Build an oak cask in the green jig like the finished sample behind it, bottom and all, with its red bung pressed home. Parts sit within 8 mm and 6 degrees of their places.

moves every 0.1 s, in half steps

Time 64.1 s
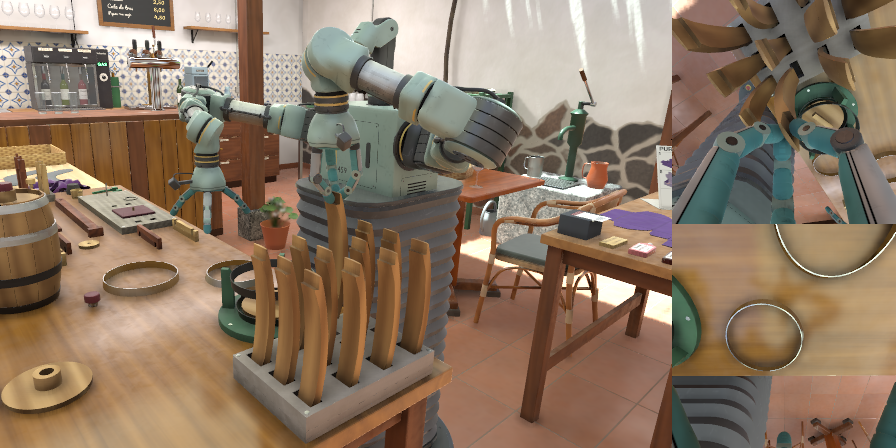C516 R421594564500600500481500598142t500392627i596555629m405555629e400524630 L502548476508599508427511432003t500515647i505495645m495495644e558515448

L435414572498438499500e417436527
R502496501 L413452596498418499500
L401480606500408500500
L399494610500406500500e364516529
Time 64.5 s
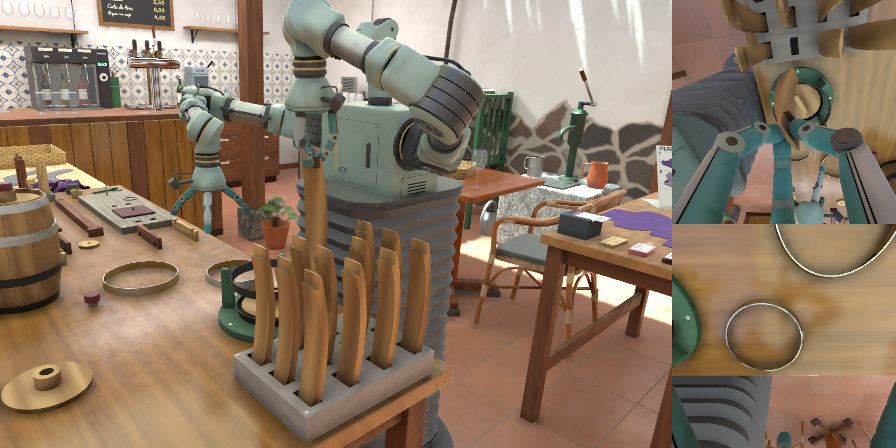C516 R421594564500600500481500598142t500392627i596555629m405555629e400524630 L489537490505599510461511409003t500515647i505495645m495495644e541507453

L400498611502404501500e366514541
L402496612500402500500e368512552
L402496612502402501500
L403498610500404500500
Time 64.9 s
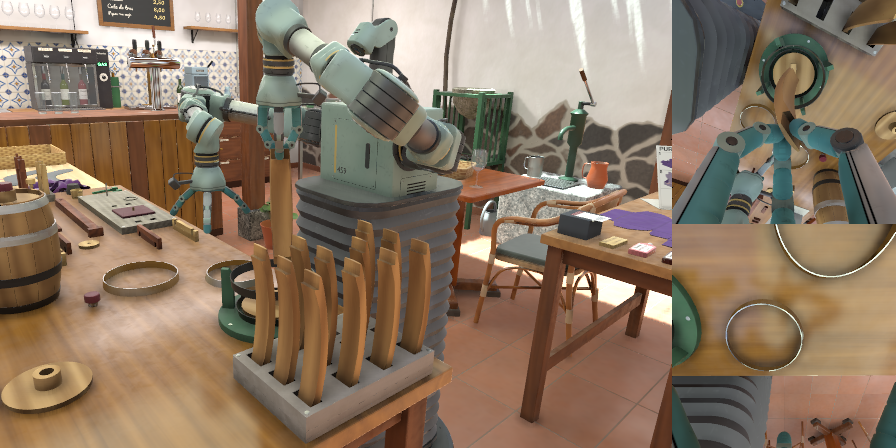C516 R421594564500600500481500598142t500392627i596555629m405555629e400524630 L471536508499599511516511402003t500515647i505495645m495495644e518509461

L408498604499408502500
L423498588499422502500
R503498500 L443498567500440503500
L468498539502464501500
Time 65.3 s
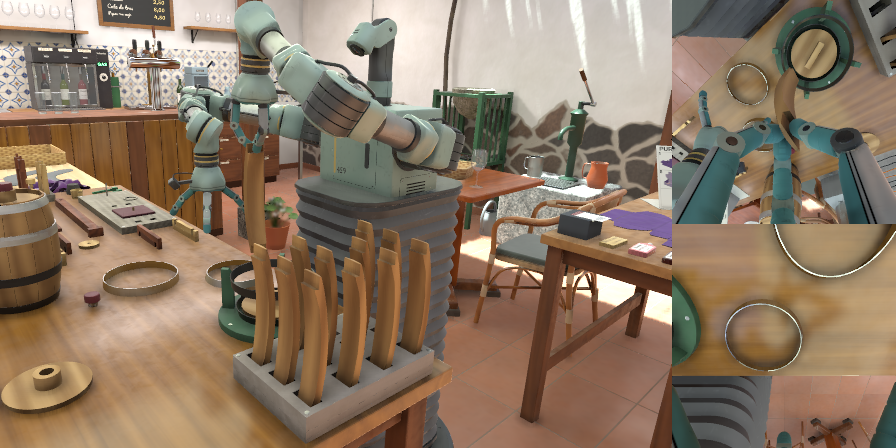C516 R421594564501600500481500598142t500392627i596555629m405555629e400524630 L456537524494599508559510420003t500515647i505495645m495495644e501510473

L488498516502482501500
hold
hold
hold
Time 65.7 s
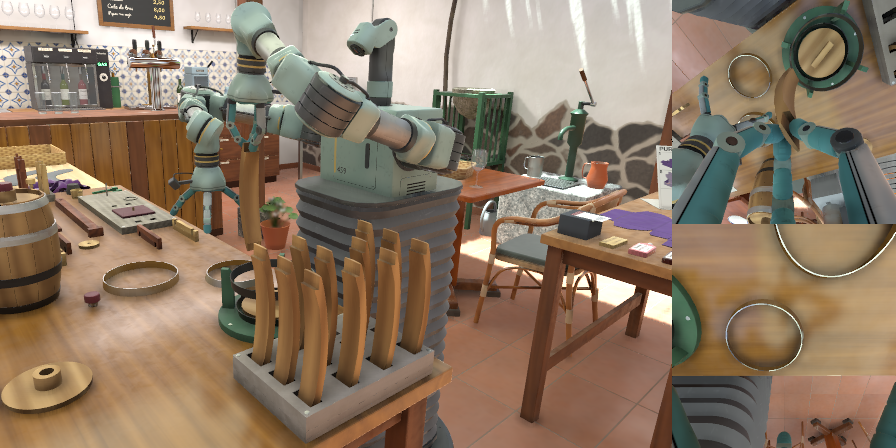C516 R421594564501600500481500598142t500392627i596555629m405555629e400524630 L454537526493599508565511425003t500515647i505495645m495495644e499511475

hold
hold
hold
L504498498
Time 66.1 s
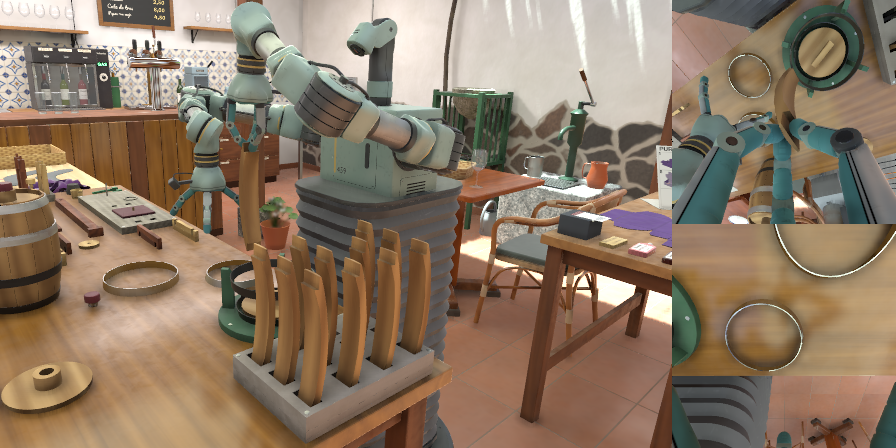C516 R421594564501600500481500598142t500392627i596555629m405555629e400524630 L454537527493599508565511425003t500515647i505495645m495495644e499511475

hold
hold
hold
hold
L509510494497498500500
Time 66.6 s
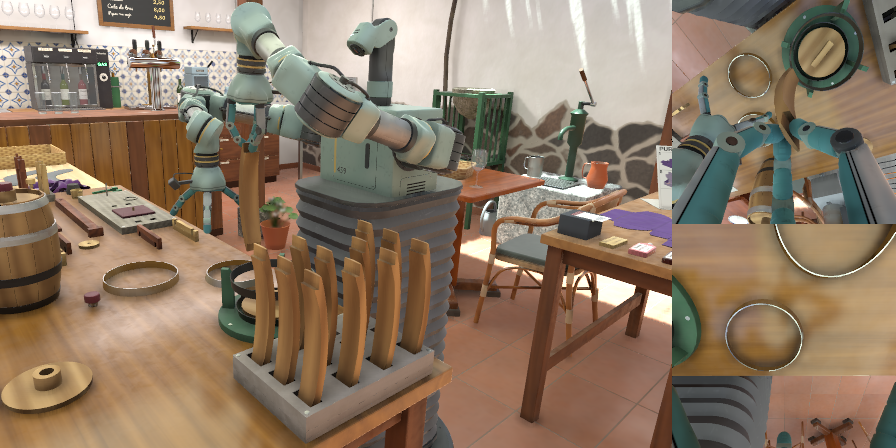C516 R421594564501600500481500598142t500392627i596555629m405555629e400524630 L454537526493599508565511425003t500515647i505495645m495495644e499511475

L512526489496496502500
L514548488
L511564491
L508574496
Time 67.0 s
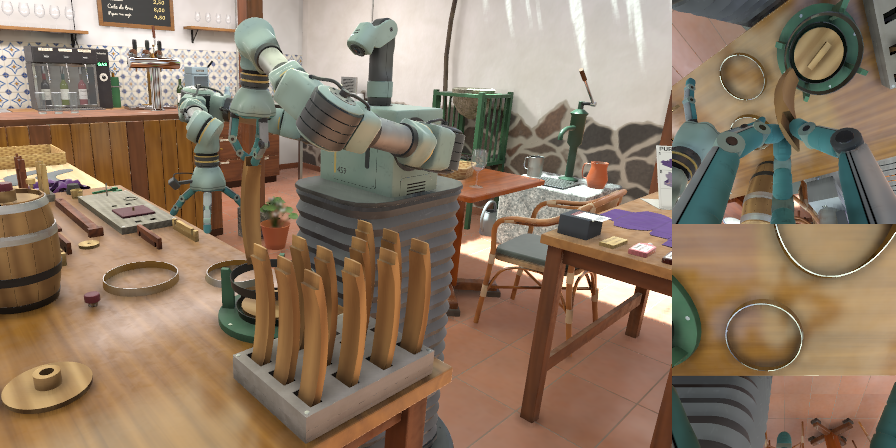C516 R421594564501600500481500598142t500392627i596555629m405555629e400524630 L456546524492599506567510426003t500515647i505495645m495495644e499516472

L507578497
L508572496
L508566496500500503500
L508554496
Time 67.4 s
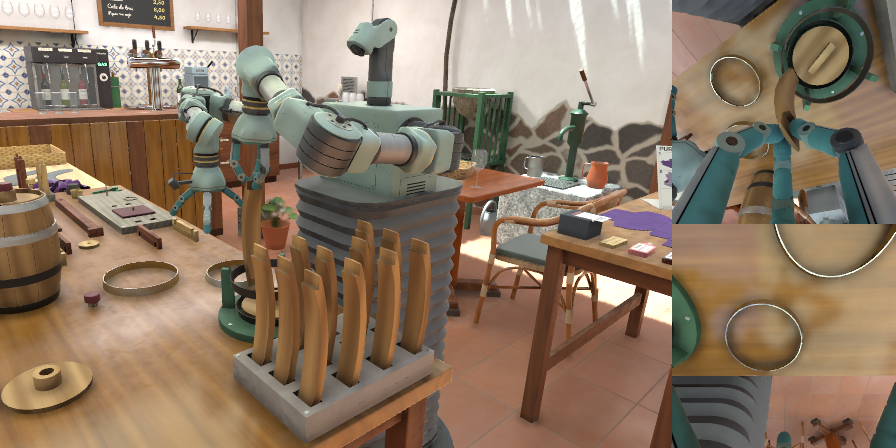C516 R421594564501600500481500598142t500392627i596555629m405555629e400524630 L456558524492599507567510426003t500515647i505495645m495495644e500527470

L507546497
L507538497
L506534499
L506522499
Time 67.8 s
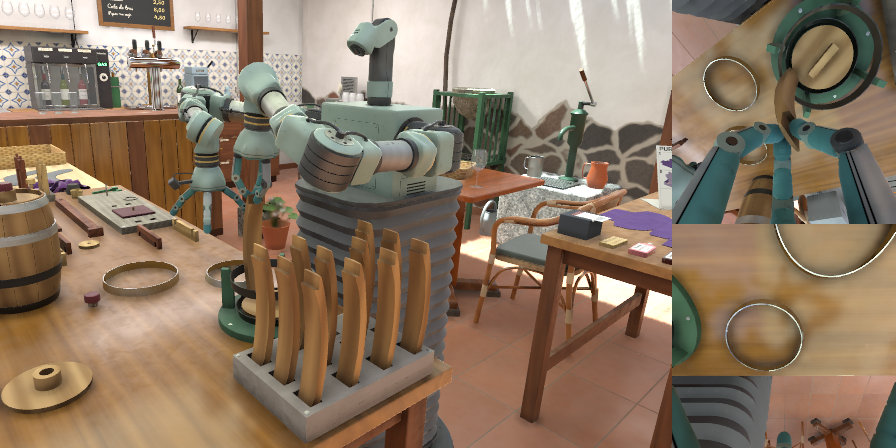C516 R421594564501600500481500598142t500392627i596555629m405555629e400524630 L457565523491599507566511426003t500515647i505495645m495495644e500533468

hold
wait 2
Lt500480488i482512485m518512485
Lt500491494i495505494m505505494
Lt500505499i510496501m490496501
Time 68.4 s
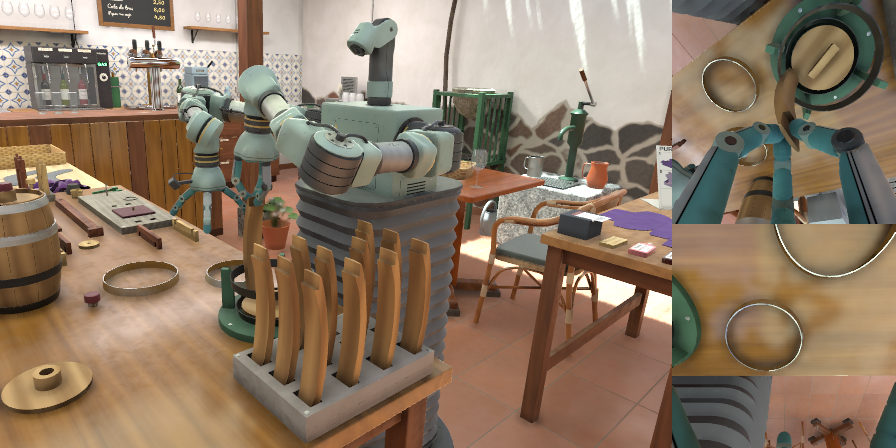C516 R421594564501600500481500598142t500392627i596555629m405555629e400524630 L457566523491599507566511426004t500515647i506495644m494495644e500535468

Lt500510500i516493503m484493503
Lt500511500i514493503
Lt500507501i509495502
Lt500502500
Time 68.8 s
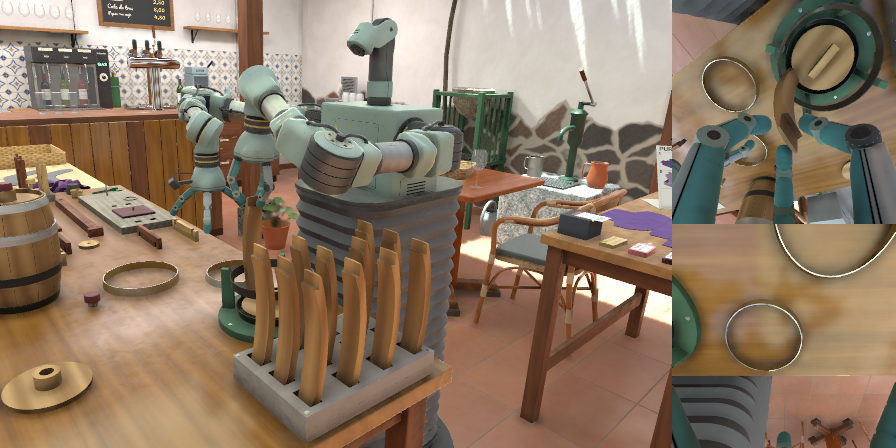C516 R421594564501600500481500598142t500392627i596555629m405555629e400524630 L457566523491599507566511426032t500525647i520488647m480488647e500535468

L503498500t500499500
L505482496500504500500t500499500
L508456489500508500500
L521444463500526500500
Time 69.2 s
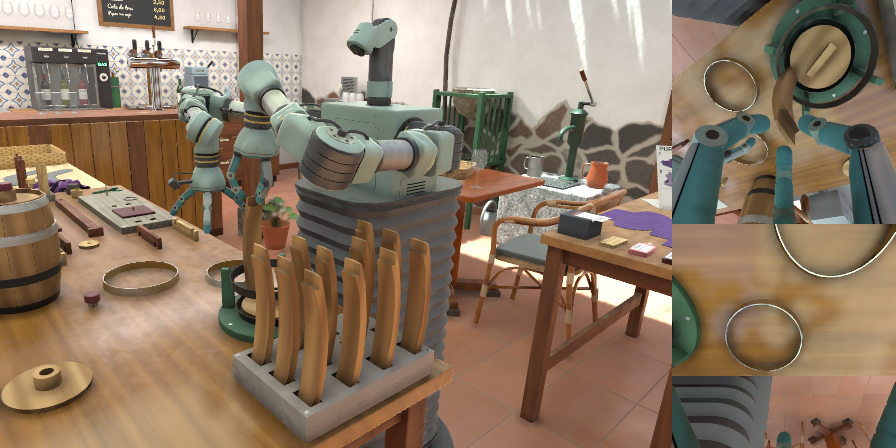C516 R421594564501600500481500598142t500392627i596555629m405555629e400524630 L457564523491599507565511425033t500525647i521488647m479488647e501533468

L539460427500554500500
L556482395501576498500
L566498378501590498500
L568502372503594500500
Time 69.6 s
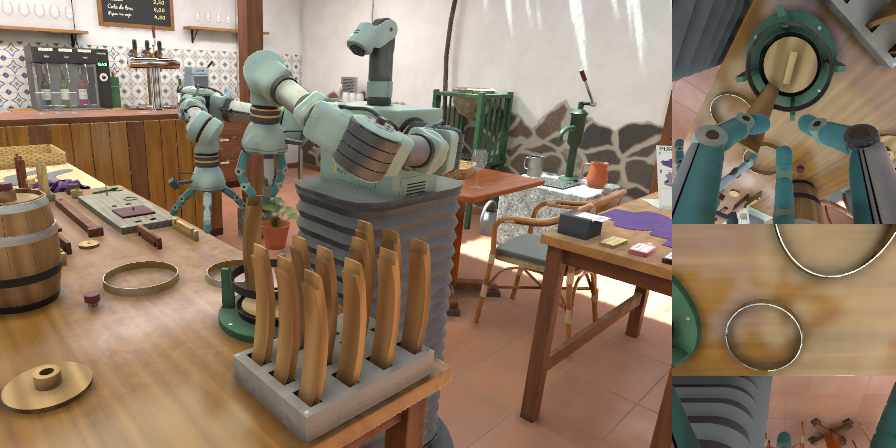C516 R421594564501600500481500598142t500392627i596555629m405555629e400524630 L466559505496599510526511404033t500525647i521488647m479488647e515526458

L568504372501596498500
L567502373500596500500
L566502375500596500500
L566502375500596500500
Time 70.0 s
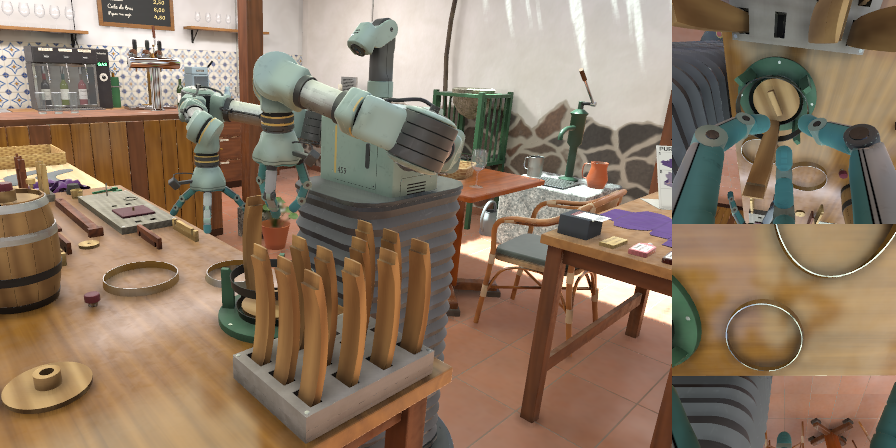C516 R421594564501600500481500598142t500392627i596555629m405555629e400524630 L477560483502599512471512405033t500525647i521488647m479488647e536521450

L565504377498596499500
L561502389498586499500
L550502411498570499500
L535500439498548499500
